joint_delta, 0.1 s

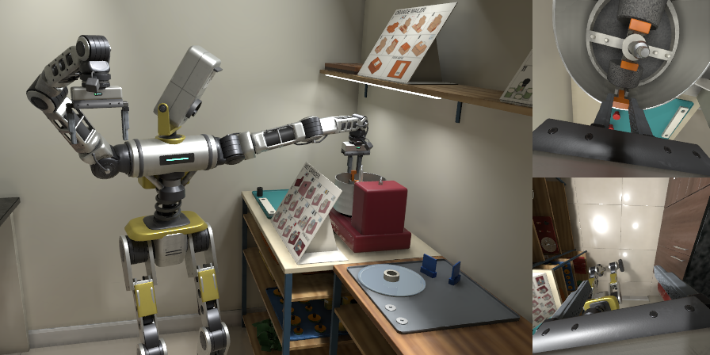R joints -22 147 46 70 -42 112 -156, 402 -279 517, 0 0 -100, 0 -100 0, 110. L joints 126 63 77 44 60 84 -124, 48 784 234, -10 4 -99, -27 -96 -1, 27. Torso joints 417. Base. Camera 1608 -450 749, -85 45 -27, 46 89 2

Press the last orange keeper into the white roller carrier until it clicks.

L480503531511497480498491 B500500500
